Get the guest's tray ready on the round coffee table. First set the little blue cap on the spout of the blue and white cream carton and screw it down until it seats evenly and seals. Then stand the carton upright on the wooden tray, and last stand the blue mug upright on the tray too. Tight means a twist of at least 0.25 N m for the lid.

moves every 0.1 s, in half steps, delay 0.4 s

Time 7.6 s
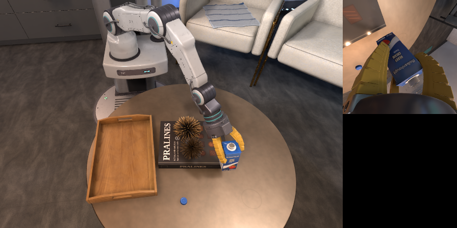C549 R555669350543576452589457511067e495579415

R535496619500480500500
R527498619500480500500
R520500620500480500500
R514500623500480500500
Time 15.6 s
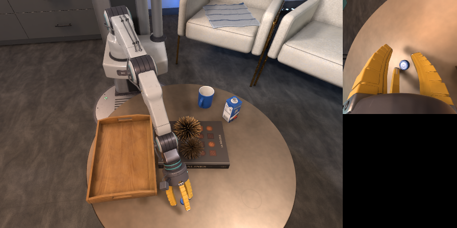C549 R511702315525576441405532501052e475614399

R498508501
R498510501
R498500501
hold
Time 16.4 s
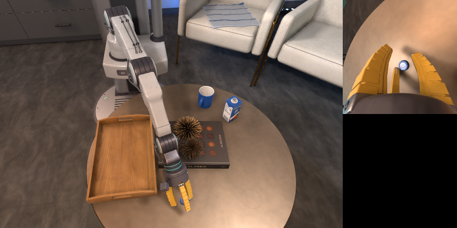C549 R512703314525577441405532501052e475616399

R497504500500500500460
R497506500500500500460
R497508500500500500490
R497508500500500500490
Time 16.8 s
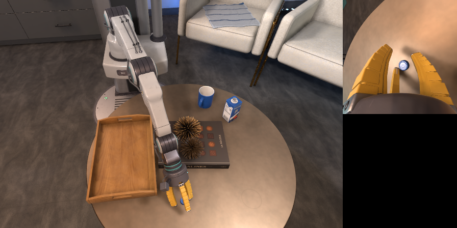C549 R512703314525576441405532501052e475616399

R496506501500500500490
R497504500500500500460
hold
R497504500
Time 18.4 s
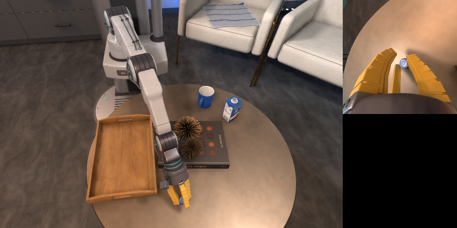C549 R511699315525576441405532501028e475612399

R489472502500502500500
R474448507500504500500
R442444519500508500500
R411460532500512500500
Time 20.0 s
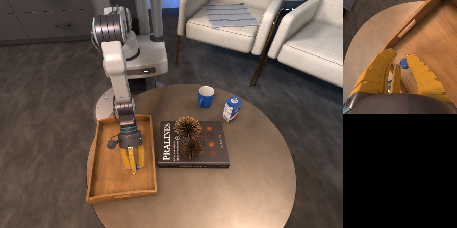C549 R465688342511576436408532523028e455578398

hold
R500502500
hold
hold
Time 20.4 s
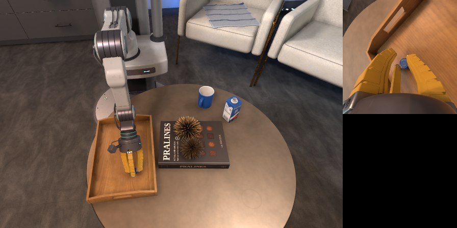C549 R462700344509576436409532525028e454588395

hold
hold
hold
hold
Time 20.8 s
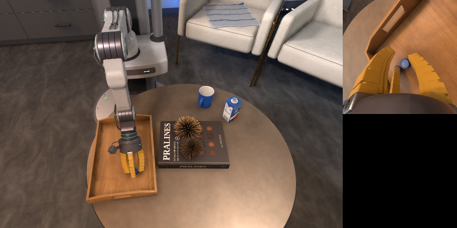C549 R462701344510576436409532525043e454589394

hold
R500488503511498504500
R500476506524496506500
R498474504530492511500
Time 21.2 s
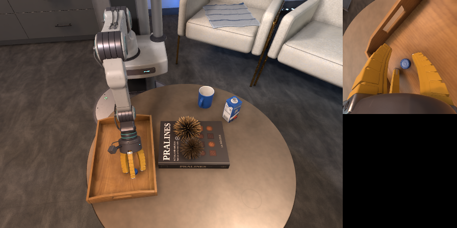C549 R462701344510576436409532525056e454589394

R497486505539486514500
R498494504543482516500
R497498505544480514500
R497502505545482512500
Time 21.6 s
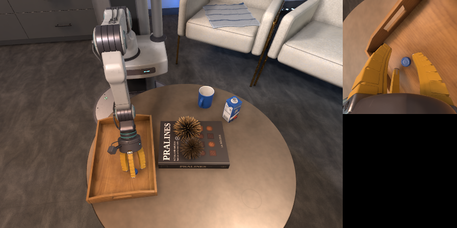C549 R462698345508583445407526526056e454584395

R497504505543484510500
R500504506536486508500
R500504506528490505500
R498502504515496502500
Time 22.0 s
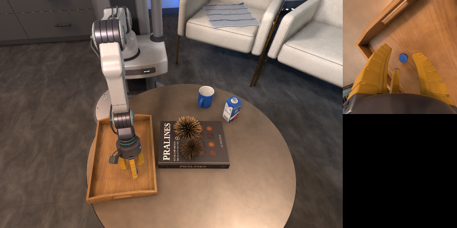C549 R462697346504597475402509519056e454581396

hold
hold
hold
R500502500
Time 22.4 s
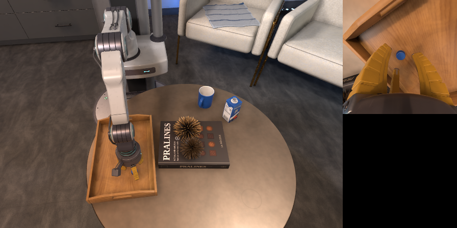C549 R462698346500600499401500511056e454589394

R497506500
R496510501500500500487
R496510501
R496510501
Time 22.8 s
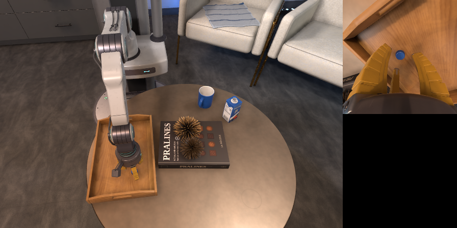C549 R462698347500600500401500511056e454590394

R497512500500502500500
R498510501
R500508500
R500506500
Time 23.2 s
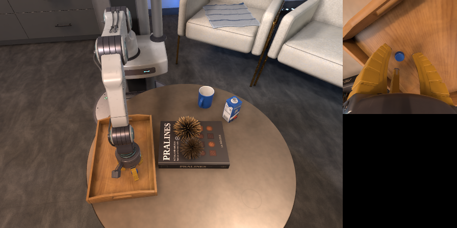C549 R461699347500600500401500511056e454592394

R500506500
R498506501
R498506501
R498506501
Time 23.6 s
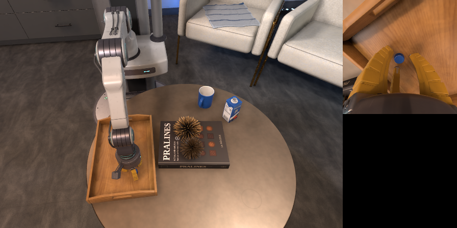C549 R461702347500600500401500512044e454594393

R500506500
R500506500
R500506500
R500504500500500500460
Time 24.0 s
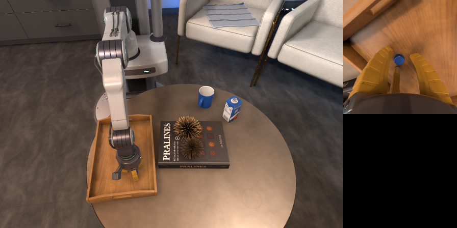C549 R461703347500600500401500512044e454595393

R500504500500500500490
R498502501500500500490
R498502501500500500490
hold
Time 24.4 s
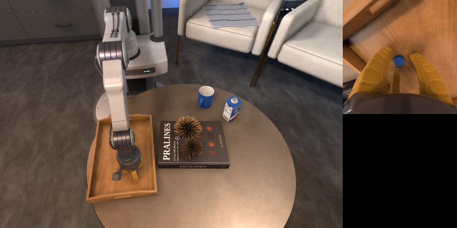C549 R461704347500600500401500512044e454596393

R498502501500500500461
hold
hold
hold
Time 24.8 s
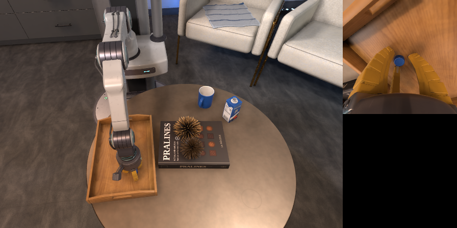C549 R461704347500600500401500512037e454596393

hold
R500498500
hold
hold
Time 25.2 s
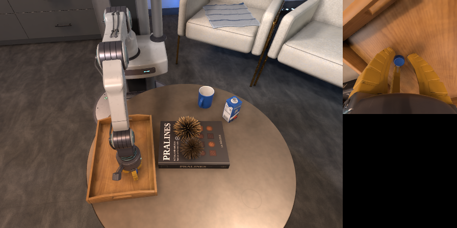C549 R461704347500600500401500512032e454596393

hold
hold
R503478500
R510448499500498500500
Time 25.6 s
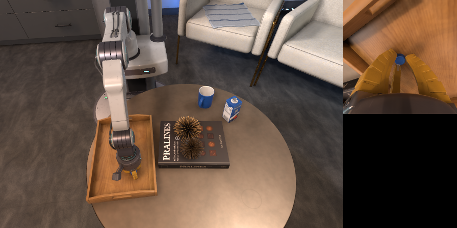C549 R461704347500600500401500512024e454596393

R521418500500494500500
R535404504500492500500
R558408505500488500500
R579420508500482500500
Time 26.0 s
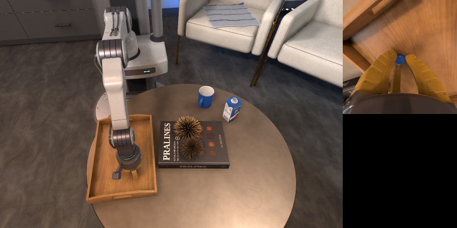C549 R461701347500600500401500512023e454595393

R593436515500480500500
R598446521500478500500
R602456525501478502500
R603460530500478500500
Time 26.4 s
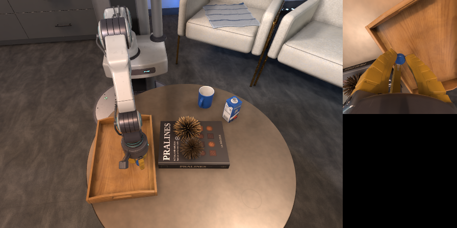C549 R472682347500600500400500504023e459580397

R604470537500476500500
R602476544500476500500
R602482549500476500500
R600484554500476500500
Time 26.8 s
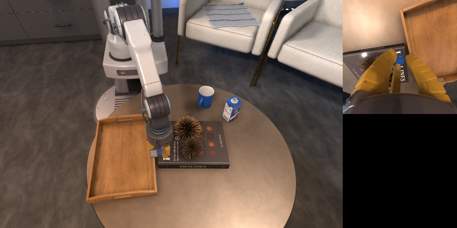C549 R491671351500600500401500489023e470574403

R597488559500476500500
R593492564500476500500
R590494567500476500500
R587496573500476500500
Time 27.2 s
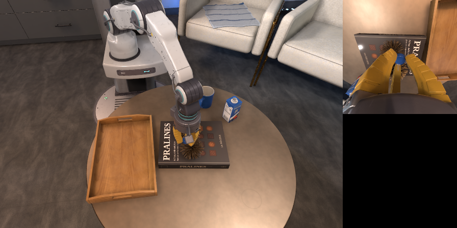C549 R516665362500600500405500469023e483572410

R584498578500476500500
R581500581500476500500
R576500585500476500500
R572502588499476498500
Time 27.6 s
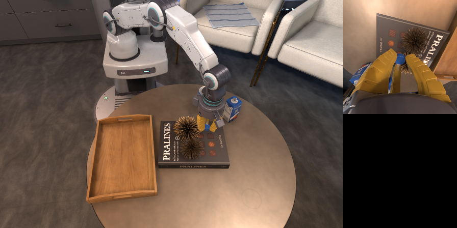C549 R537664376500600500412500452023e495573418

R569502591499476498500
R565504592500478500500
R556506589500478500500
R545510582500480500500
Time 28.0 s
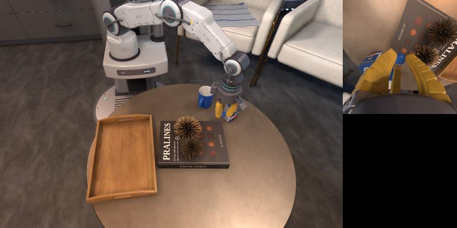C549 R555664394500600500422500437023e505575428

R534516566500486500500
R521524545500490500500
R511522525
R504514510499498498500
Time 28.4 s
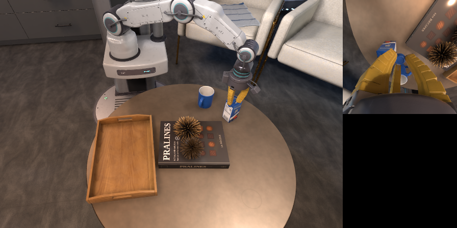C549 R569665414500600500434500425023e513577440

R500506503
hold
R500500500500500500500
hold
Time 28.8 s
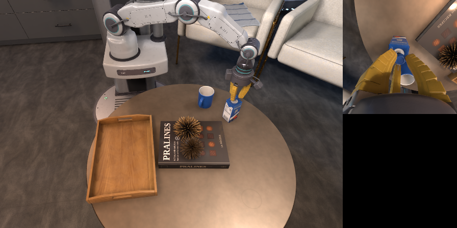C549 R573669423499600500439500421023e517581446

hold
hold
R499504498
R500510497
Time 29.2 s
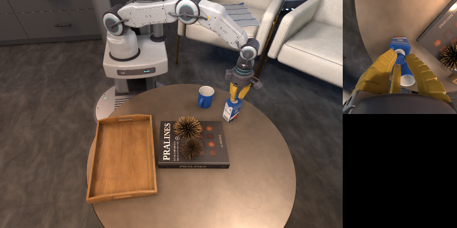C549 R573671423500600500439500421023e517581446

R502514499
R500514500
R500514500
R497516500
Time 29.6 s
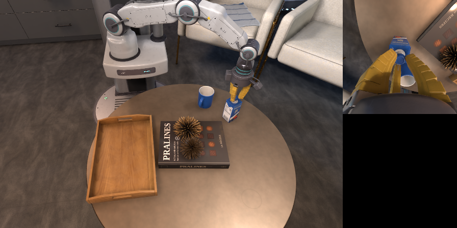C549 R573671423500600500439500421023e517581446

R497516500
R497514500500504500500
R497512500501534502500
R497512500501566502500
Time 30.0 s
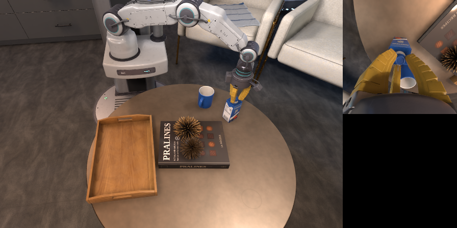C549 R574673423500600500439500421024e518583446

R497514500500582500500
R497508500500584500500
R497510500500584500500
R497510500500584500500
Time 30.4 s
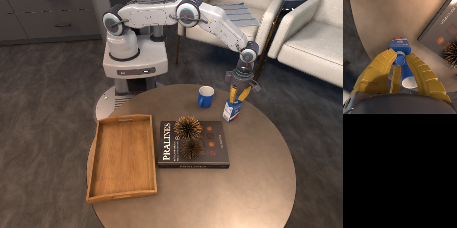C549 R574673423500600500432500427025e518584446

R497512500500584500500
R497512500500584500500
R497512500500584500500
R497514500501584502500
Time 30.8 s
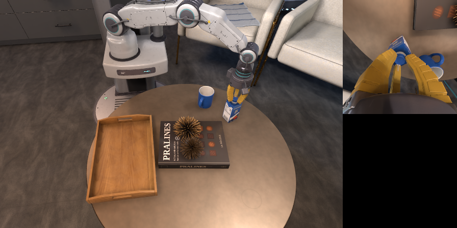C549 R574674423500600500401500487024e518584446

R497514500501584502500
R497512500500584500500
R497512500500584500500
R497512500500584500500
